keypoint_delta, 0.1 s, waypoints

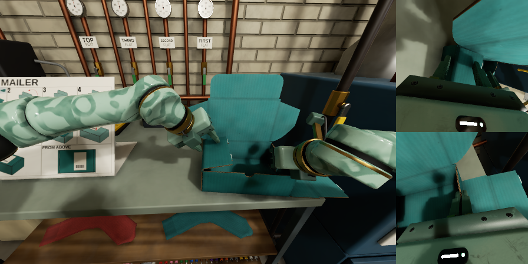R 236 258 303, 6 68 73, 100 0 -8, 3. L 28 220 340, 52 74 44, 83 -55 -6, 52. Base. Head 5 28. Camera 1156, 0 47 88, 100 0 0

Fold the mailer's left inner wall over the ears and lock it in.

R498510500507500500498500501 L535519499449546503445506503 B500500500 E499501
